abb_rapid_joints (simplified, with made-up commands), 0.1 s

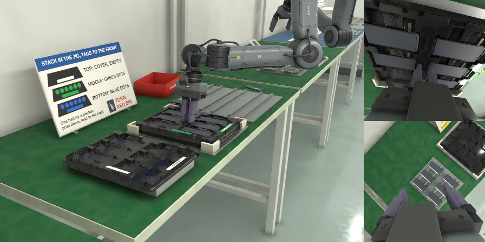R joints -2 0 28 124 2 -94 -2, 427 -458 228, 41 -23 -88, -46 -89 2, 94. L joints -14 -1 49 105 -32 -88 -96, 238 536 39, -3 18 -98, -99 -17 0, 15. Torso joints 550. Base. Camera -517 1457 481, 60 -71 -36, -76 -65 1
T_ROB_R: MoveAbsJ [-2.1,0.2,27.6,124.0,1.6,-93.9,-1.6], v10, fine, tool0;
T_ROB_R: g_MoveTo 94.0;
T_ROB_L: MoveAbsJ [-13.6,-1.0,48.8,105.0,-32.1,-88.3,-95.8], v10, fine, tool0;
T_ROB_L: g_MoveTo 15.4;
Set_torso [550.3];
Set_base [0.0,0.0,0.0];

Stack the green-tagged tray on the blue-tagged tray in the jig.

T_ROB_L: MoveAbsJ [-13.7,-0.9,48.6,104.9,-32.0,-88.2,-95.7], v10, fine, tool0;
T_ROB_L: g_MoveTo 30.4;
Set_base [-0.2,0.0,0.0];
